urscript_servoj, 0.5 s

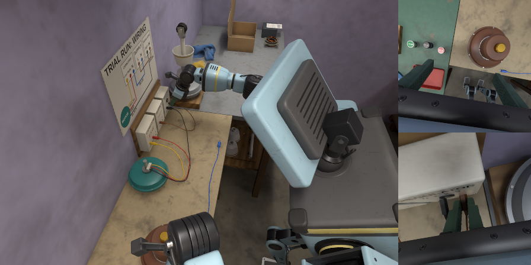R joints 111 46 -75 45 80 -65 -3, 718 -514 84, 46 -1 -89, 1 -100 1, 13. L joints 149 61 -87 115 104 -102 55, 451 296 299, 25 0 -97, -1 -100 0, 110. Torso joints 378. Base. Camera 346 452 922, 16 -67 -72, -98 -22 -2
servoj([1.9330, 0.8112, -1.3109, 0.7935, 1.4019, -1.1285, -0.0463]) # right
rq_move(225) # right
servoj([2.5999, 1.0561, -1.5172, 2.0049, 1.8141, -1.7749, 0.9646]) # left
rq_move(0) # left
set_torso([0.378])
set_base([0.000, 0.000, 0.0000])

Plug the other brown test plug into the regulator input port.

servoj([1.9193, 0.8509, -1.3089, 0.8714, 1.3870, -1.1096, -0.0016]) # right
rq_move(255) # right
servoj([2.6002, 1.0574, -1.5168, 2.0056, 1.8144, -1.7750, 0.9643]) # left
set_base([0.000, 0.000, 0.0007])
